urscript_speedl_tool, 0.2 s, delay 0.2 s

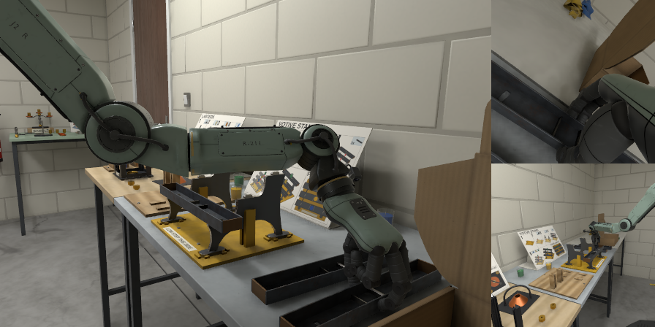R 216 315 557, 1 100 -1, 55 -1 -83, 45, tips 20 24 148, 31 88 150, 8 89 149, -13 48 77. Base. Camera 329, 0 18 98, 100 -1 0

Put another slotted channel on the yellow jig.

speedl(in_tool([0.001, -0.022, -0.220, 0.00, -0.01, -0.45]), a=5)
rq_move(188)
set_thumb([-0.003, 0.006, -0.005])
set_index([0.000, 0.000, 0.000])
set_middle([0.000, 0.000, 0.000])
set_ring([0.000, 0.000, -0.009])
set_base([0.000, 0.000, 0.00])
